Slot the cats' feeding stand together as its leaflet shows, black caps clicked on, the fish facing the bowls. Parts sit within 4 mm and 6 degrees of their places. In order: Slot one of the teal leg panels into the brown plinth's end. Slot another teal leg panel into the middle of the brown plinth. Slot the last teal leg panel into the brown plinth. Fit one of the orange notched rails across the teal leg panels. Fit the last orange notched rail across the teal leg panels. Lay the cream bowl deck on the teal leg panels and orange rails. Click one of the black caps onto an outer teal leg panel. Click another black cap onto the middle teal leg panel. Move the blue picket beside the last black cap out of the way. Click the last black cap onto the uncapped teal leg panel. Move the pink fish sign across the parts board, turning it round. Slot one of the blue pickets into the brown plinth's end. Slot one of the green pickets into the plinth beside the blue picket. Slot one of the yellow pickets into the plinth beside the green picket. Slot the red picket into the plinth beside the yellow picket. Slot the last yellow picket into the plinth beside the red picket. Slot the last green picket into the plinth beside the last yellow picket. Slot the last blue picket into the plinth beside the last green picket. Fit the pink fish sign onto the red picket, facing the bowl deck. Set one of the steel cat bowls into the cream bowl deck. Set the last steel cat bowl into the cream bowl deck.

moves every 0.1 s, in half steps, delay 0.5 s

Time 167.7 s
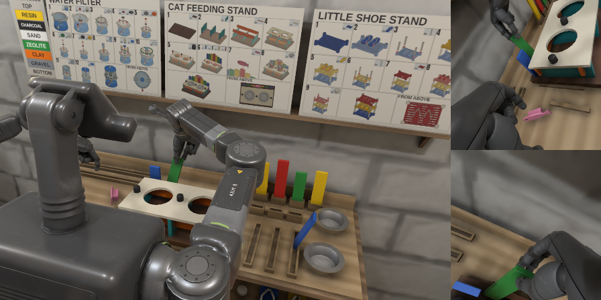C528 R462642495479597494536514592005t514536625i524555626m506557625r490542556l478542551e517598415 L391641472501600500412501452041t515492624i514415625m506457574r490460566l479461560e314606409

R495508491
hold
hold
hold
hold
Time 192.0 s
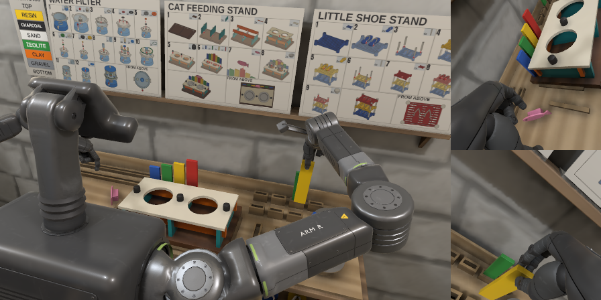C528 R563626468501599512529488595005t515536625i524556626m506556625r490543556l478542551e569589361 L391641472501600500412501452041t515492624i514415625m506457574r490460566l479461560e314606408

R397508533489500511500e452484567
R397510534488500510500
R399508534488500510500
R397510533488500510500
R399508532488500510500
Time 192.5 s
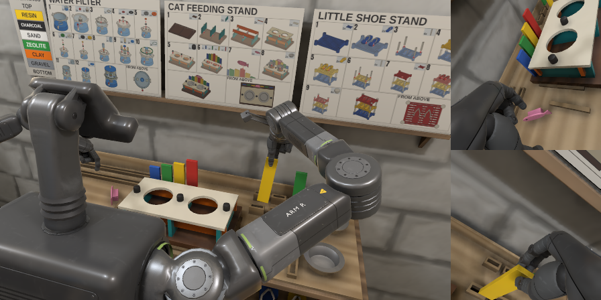C528 R535629476492600500530503595005t515536625i524556626m506556625r490543556l478542551e559583378 L391641472501600500412501452041t515492624i514415625m506457574r490460566l479461560e314606408

R405510530490500509500e435504559
R423516523491500507500e444502545
R450522514
R477516506
R494504500501500502500
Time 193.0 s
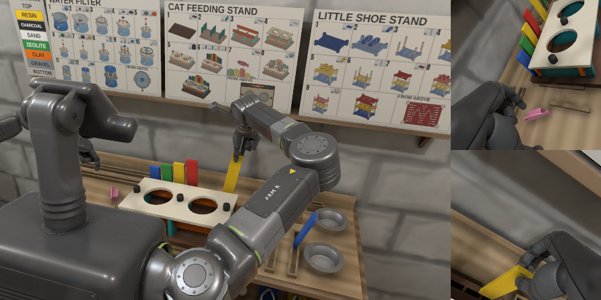C528 R508632485483598489529516594005t515536625i524556626m506556625r490543556l478542551e545582395 L391641472501600500412501452041t515492624i514415625m506457574r490460566l479461560e314606408

hold
hold
hold
hold
hold
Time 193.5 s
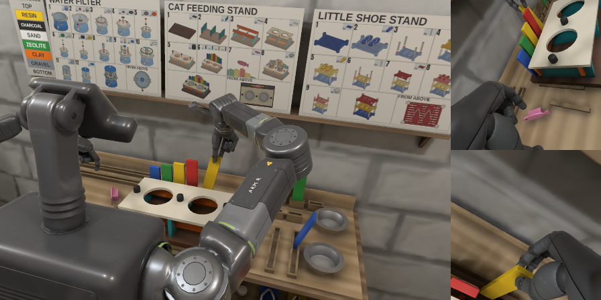C528 R496636489480597485528520594005t515536625i524556626m506556625r490543556l478542551e536583402 L391641472501600500412501452041t515492624i514415625m506457574r490460566l479461560e314606408

R503498497
hold
hold
R501498498
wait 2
R499500496499502498500
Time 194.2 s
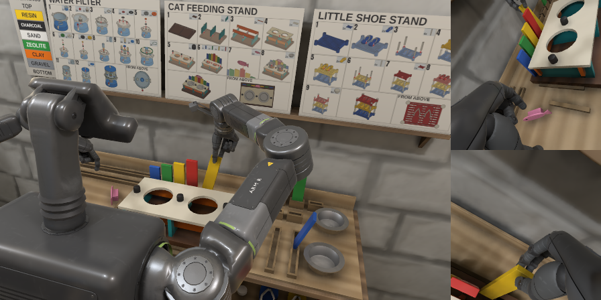C528 R496636489480597485528521594005t515536625i524556626m506556625r490543556l478542551e536583402 L391641472501600500412501452041t515492624i514415625m506457574r490460566l479461560e314606408

R495504495
R495506495
R497508497
R501506498
R504504499
R508502500
R511500501
R510498499504500499500
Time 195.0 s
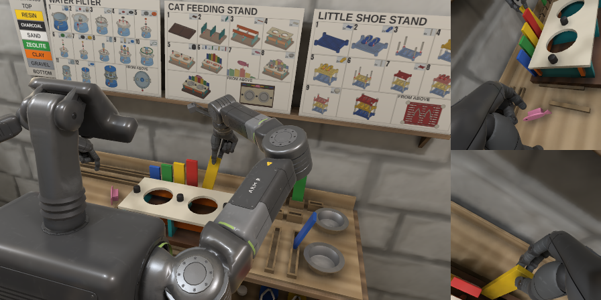C528 R495637488481597485529521593005t515536625i524556626m506556625r490543556l478542551e536583402 L391641472501600500412501452041t515492624i514415625m506457574r490460566l479461560e314606408

R506496492507500496500
R494494477516500489500
R479494462525498485500
R465498456525496479500
R460502459522496475500e485462492
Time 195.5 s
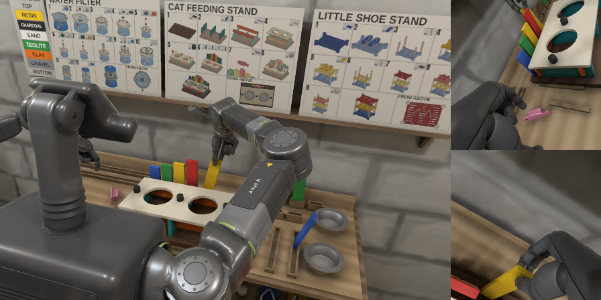C528 R497639489481597485529520593005t515536625i524556626m506556625r490543556l478542551e537584402 L391641472501600500412501452041t515492624i514415625m506457574r490460566l479461560e314606408

R459508466521498478500
R467512470518500483500
R482512480511500489500t503516494i499493498
R495508491
hold
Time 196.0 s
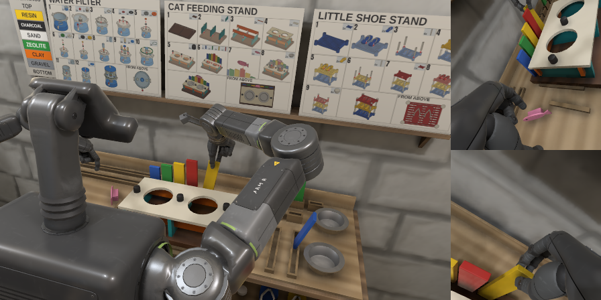C528 R492638482494600501529501596005t515536625i524556626m506556625r490543556l478542551e539577398 L391641472501600500412501452041t515492624i514415625m506457574r490460566l479461560e314606408

R501500498
hold
hold
Rt501508498i499496499m500497499
R501496498t500500501i500499500m500499500
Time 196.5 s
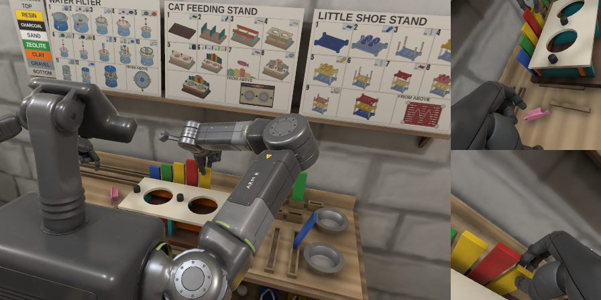C528 R487641478505599512528487595005t516536625i525556626m506556625r490543556l478542551e536575398 L391641472501600500412501452041t515492624i514415625m506457574r490460566l479461560e314606409

R501494498t500499500i500501500m500501500
R501490498t500499500i500502500m500502500
R501474498t500499499i500503500m500503500
R508460498t500498500i500503500m500503500
R541460499502500499500t500493499i500509499m500508499r500499504l500499503e520486476
R577472502i499508499e542496464
R605488504502500501500r500498507l501498506e557510457
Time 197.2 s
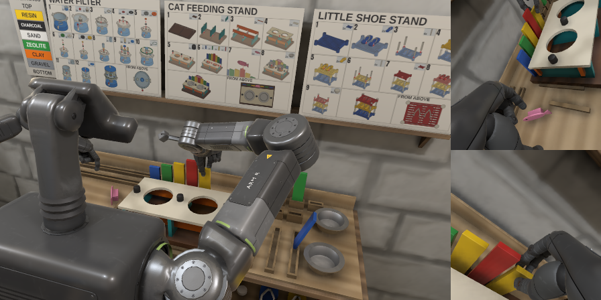C528 R487641478505599512528488595009t516534625i525557626m506558626r490543556l478542551e536575398 L391641472501600500412501452041t515492624i514415625m506457574r490460566l479461560e314606408

R614498506504500501500t499499500i499502500l500499504e559520457
R616502505r500500504l500500503e556524455
R615504504504500499500r500500502l500500502e549526460
R613502504r500500502e545524459
R616502505504500499500e539524462
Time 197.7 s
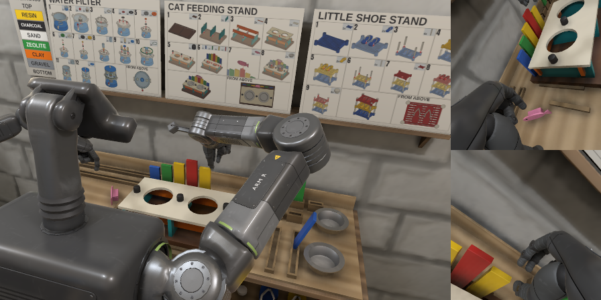C528 R500634479505599513528486595024t516527624i524566625m506566625r490541560l478540554e544573391 L391641472501600500412501452041t515492624i514415625m506457574r490460566l479461560e314606408

R615504504r500500502l501500501e534524466
R616504505504498499500r500499501e531526469
R614504506e526528474
R616504505504500499500l500499501e523528477
R611506505e518528483
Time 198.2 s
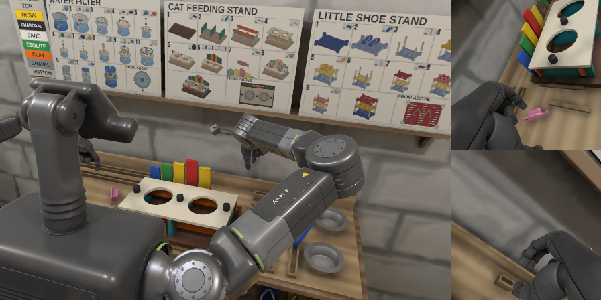C528 R530635481505599515528484595024t515527624i524567625m506566625r490541565l478540558e556579380 L391641472501600500412501452041t515492624i514415625m506457574r490460566l479461560e314606408

R603510505504500501500e513524488
R569526502e509524495
R537538500
R512530499
hold
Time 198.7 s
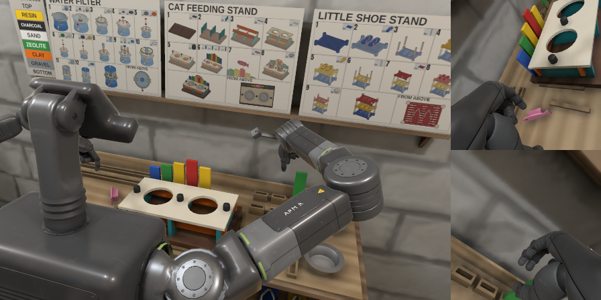C528 R559636483506598518527482595024t515527624i524567625m506566625r490540566l479539560e563586373 L391641472501600500412501452041t515492624i514415625m506457574r490460566l479461560e314606408

hold
hold
hold
hold
hold
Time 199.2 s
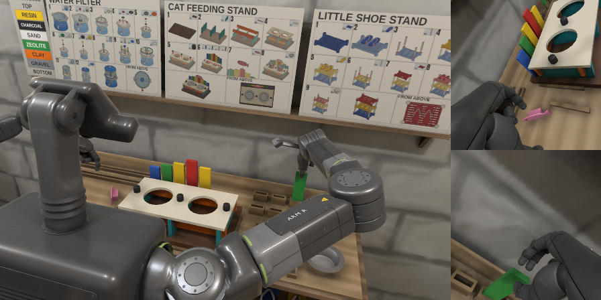C528 R569643484505598519527481594024t515527624i524567625m506566625r490540566l479539560e564591373 L391641472501600500412501452041t515492624i514415625m506457574r490460566l479461560e314606408

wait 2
R498512501501500498500t500505500i500495500m500496500
R498522501
R498520499t500505500i500495500
Rt500505500i500495500m500496500
Rt500505500i500495500m500496501
Ri500495500m500496501
Rt500505500i500494500m500495500
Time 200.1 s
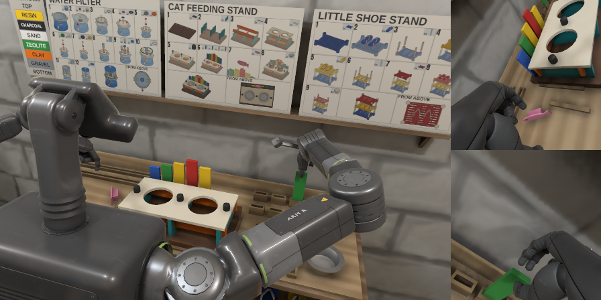C528 R569644484506598519527480594020t515530624i524564625m506565625r490540566l479539560e564592374 L391641472501600500412501452041t515492624i514415625m506457574r490460566l479461560e314606408

Rt500500499i500499500m500494500
Rt500502499i500498499m500498499
Rt501509497i499496498m500497498l500501499
Rt501515495i499493497m500497497r500500497l501500497
R499486498t502518494i498492497m499494497
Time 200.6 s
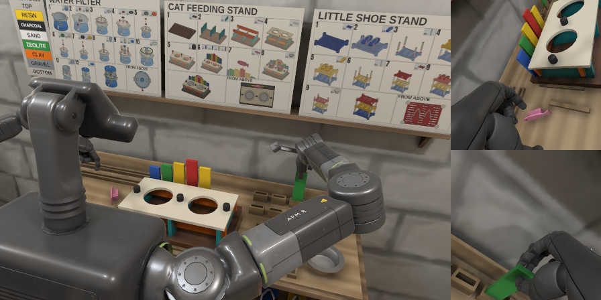C528 R569646484506598519527480594008t515535625i524558626m506559626r490540566l479539560e564592374 L391641472501600500412501452041t515492624i514415625m506457574r490460566l479461560e314606408

R499466498t502516495r500500497l501501497
R498448499500500500500r500500497l501500497
R489444499498500501500m500493497r500500497
R465454499493500504500r500500497l500500498e486474510
R430476501488502510500e479472522
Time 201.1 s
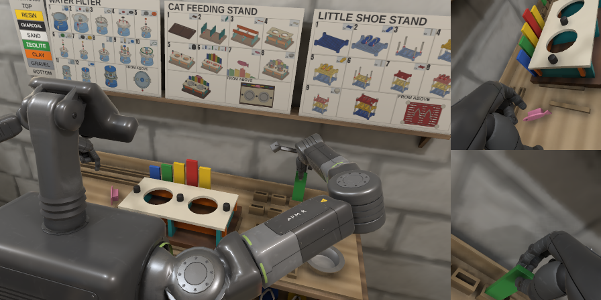C528 R569646484506598519527480594006t515536624i524556625m507557625r490540564l479539558e564592374 L391641472501600500412501452041t515492624i514415625m506457574r490460566l479461560e314606408

R401492500483502513500r500501497l500500498e473472530
R390496501483500513500
R392498501483500513500l500501498
R392500501481500514500
R392498501481502515500r499501499e458480545
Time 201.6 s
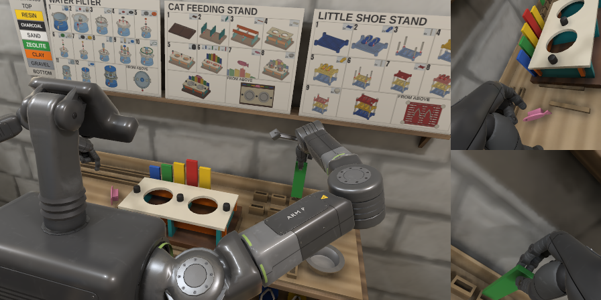C528 R564636484504599516527483595005t515537624i524557625m506557625r490540560l479539554e562587375 L391641472500600500412500452041t515492624i514415625m506457574r490460566l479461560e314606408

R394498500481502515500
R394498500483500513500
R394502500483500513500r500501499l500501499
R409510502485500512500
R435518504490500509500e467504532
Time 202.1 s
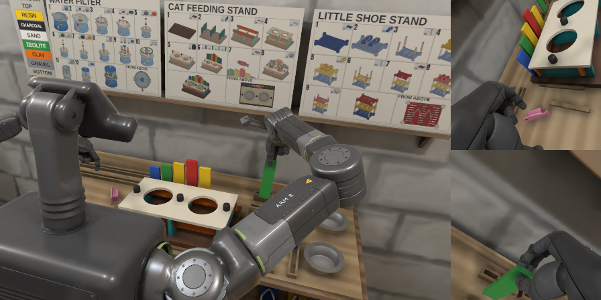C528 R536636484492600500529502596005t515537624i524557625m506557625r491540558l479540552e554582385 L391641472500600500412501452041t515492624i514415625m506457574r490460566l479461560e314606408

R463520502r500502499
R485510500
hold
hold
hold
